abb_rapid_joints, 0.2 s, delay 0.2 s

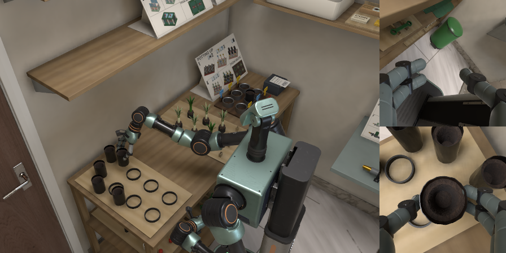R joints 60 -16 50 12 -89 47, 713 14 125, 26 41 -87, 85 -53 0, 50, tips 0 -33 145, 12 34 147, -12 33 147. L joints -35 6 138 64 -97 55, 207 52 14, -8 -84 -53, -73 -31 60, 44, tips 0 31 145, 12 -30 147, -12 -30 147. Torso joints 609. Base. Camera -203 896 1409, 38 -64 -67, -86 -52 0
T_ROB_R: MoveAbsJ [59.8,-16.4,49.7,12.0,-89.4,47.0], vmax, fine, tool0;
T_ROB_R: g_MoveTo 49.6;
T_ROB_R: Set_thumb [0.0,-33.3,145.3];
T_ROB_R: Set_index [11.5,33.5,146.8];
T_ROB_R: Set_middle [-11.5,33.1,146.7];
T_ROB_L: MoveAbsJ [-35.4,6.2,137.8,63.7,-96.8,55.4], vmax, fine, tool0;
T_ROB_L: g_MoveTo 44.2;
T_ROB_L: Set_thumb [0.0,31.4,145.5];
T_ROB_L: Set_index [11.5,-29.9,146.5];
T_ROB_L: Set_middle [-11.5,-29.9,146.5];
Set_torso [609.3];
Set_base [0.0,0.0,0.0];

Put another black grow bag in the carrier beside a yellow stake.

T_ROB_R: MoveAbsJ [57.6,-10.0,64.8,14.6,-100.7,52.8], vmax, fine, tool0;
T_ROB_R: g_MoveTo 35.0;
T_ROB_R: Set_thumb [0.0,-16.3,141.2];
T_ROB_R: Set_index [11.5,20.0,144.4];
T_ROB_R: Set_middle [-11.5,19.7,144.3];
T_ROB_L: g_MoveTo 44.6;
T_ROB_L: Set_thumb [0.0,31.1,145.8];
T_ROB_L: Set_index [11.5,-31.0,146.7];
T_ROB_L: Set_middle [-11.5,-31.0,146.7];
Set_base [0.0,-0.1,0.0];
